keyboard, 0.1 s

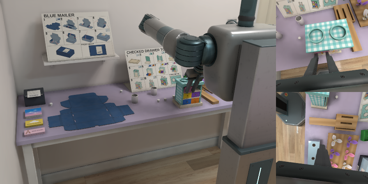R 586 542 1731, 0 100 0, -30 0 95, 0. L 322 639 1520, -14 91 40, 95 1 32, 30. Base. Camera 762, 1 39 92, 100 -1 0

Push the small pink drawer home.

L> w1
